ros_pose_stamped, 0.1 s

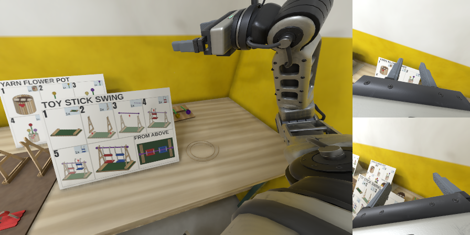R 412 -289 1207, 98 19 -10, 21 -92 33, 110. L 625 123 1345, 94 -14 -31, -15 -99 0, 44. Base. Camera 113 -47 1217, 68 -44 -59, -54 -84 0
right_pose: {position: {x: 0.4123, y: -0.2892, z: 1.2070}, orientation: {x: 0.715, y: 0.191, z: 0.671, w: 0.049}}
right_gripper: {position: 0.1100}
left_pose: {position: {x: 0.6248, y: 0.1232, z: 1.3453}, orientation: {x: 0.807, y: -0.058, z: 0.586, w: 0.044}}
left_gripper: {position: 0.0440}
base: {forward: 0.0000, left: 0.0000, turn_left: 0.000}

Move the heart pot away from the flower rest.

right_pose: {position: {x: 0.4120, y: -0.2893, z: 1.2067}, orientation: {x: 0.715, y: 0.192, z: 0.671, w: 0.049}}
left_pose: {position: {x: 0.6250, y: 0.1228, z: 1.3452}, orientation: {x: 0.808, y: -0.058, z: 0.585, w: 0.043}}
base: {forward: 0.0079, left: -0.0001, turn_left: 0.058}
